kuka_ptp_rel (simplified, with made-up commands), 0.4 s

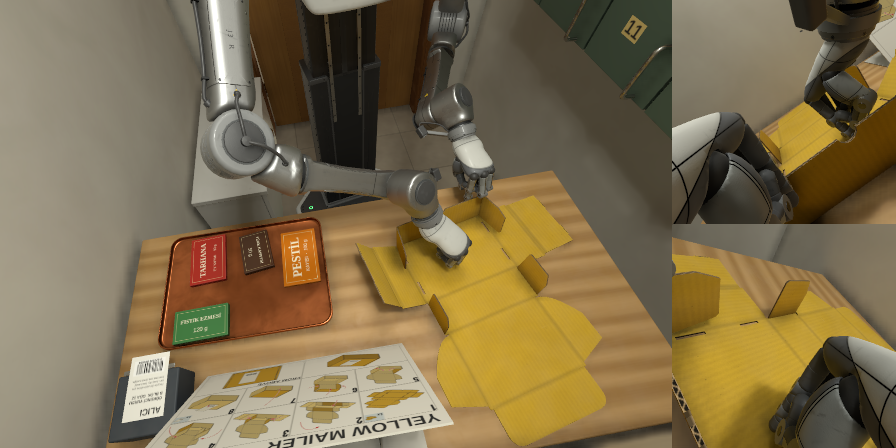R joints 50 25 -99 88 10 -42 86, 533 39 16, -8 6 -99, 86 51 -4, 0, tips 22 47 87, 19 49 134, 7 47 80, -11 43 72. L joints -19 13 -37 107 -47 -40 58, 440 142 65, 37 0 -93, -93 0 -37, 0, tips 22 -48 87, 19 -50 134, 6 -47 81, -11 -43 71. Torso joints 866. Base. Camera 807 -281 751, -52 11 -85, 32 94 -7

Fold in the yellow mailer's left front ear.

R: PTP_REL {A1 0.02, A2 -0.03, A3 -0.01, A4 -0.07, A5 0.06, A6 0.05, A7 -0.02}
R: SET_index({index_x 0.1, index_y 2.8, index_z -0.3})
L: PTP_REL {A1 2.58, A2 -0.14, A3 0.37, A4 -0.54, A5 2.56, A6 -1.32, A7 -1.48}
L: SET_index({index_x 0.2, index_y -1.0, index_z -0.3})
